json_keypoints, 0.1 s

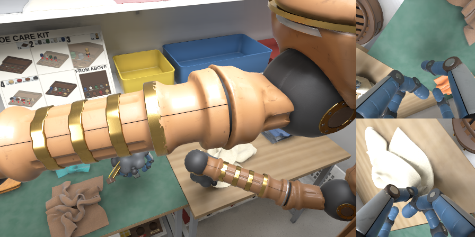R 425 157 96, 33 -43 -84, 0 89 -46, 3, tips 0 -6 176, -21 0 142, -1 16 178, -72 0 179. L 483 463 179, 17 -14 -97, 0 99 -14, 39, tips 0 30 179, -21 0 142, 0 -29 179, -72 0 179. Base. Camera -108 506 920, 73 -27 -64, -34 -94 1
{"right": {"points": [384.8, 208.3, 196.1, 424.9, 146.4, 100.8, 424.8, 166.6, 90.4], "thumb": [0.0, -6.3, 176.3], "index": [-20.8, 0.0, 141.6], "middle": [-0.7, 16.1, 177.6], "ring": [-71.8, 0.2, 179.0]}, "left": {"points": [461.9, 479.4, 295.5, 482.7, 492.0, 174.4, 482.8, 433.4, 182.8], "thumb": [0.0, 29.6, 178.9], "index": [-20.6, 0.0, 142.0], "middle": [0.0, -29.3, 179.0], "ring": [-71.7, 0.1, 178.9]}, "base": [0.0, 0.0, 0.000]}

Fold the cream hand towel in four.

{"right": {"points": [384.4, 228.3, 178.8, 425.0, 163.2, 85.9, 425.0, 180.6, 75.9], "thumb": [0.0, 4.8, 169.4], "index": [-20.3, 0.0, 142.3], "middle": [-0.2, 3.4, 171.0], "ring": [-71.9, 0.2, 179.0]}, "left": {"points": [461.6, 485.1, 295.6, 482.4, 497.9, 174.4, 482.6, 439.4, 182.7], "index": [-20.6, 0.0, 142.1], "middle": [-0.3, -29.1, 179.4], "ring": [-72.1, 0.1, 178.9]}, "base": [0.1, 0.0, 0.000]}
